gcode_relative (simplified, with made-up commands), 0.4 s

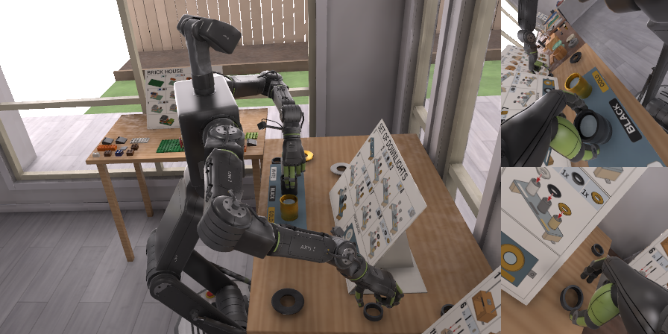R 343 -528 869, -1 0 -100, 98 -18 -1, 58, tips 15 10 124, 24 83 125, 6 83 125, -10 40 66, -21 39 60. L 269 -12 941, 1 3 -100, 24 97 3, 62, tips 15 -8 125, 23 -85 126, 6 -86 125, -10 -40 66, -22 -39 60. Base. Camera -52 -1200 1752, 13 84 -52, 98 -21 -8

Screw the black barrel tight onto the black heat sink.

T1 G91 G1 X-0.3 Y0.1 Z0.1 A0.0 B0.0 C0.0 S58.1
T2 G91 G1 X1.3 Y0.5 Z-0.2 A-0.3 B-0.6 C14.9 S50.5
T2 M100 (thumb) 0.0 -5.5 0.0
T2 M100 (index) 0.1 7.6 0.0
T2 M100 (middle) 0.0 8.6 0.0
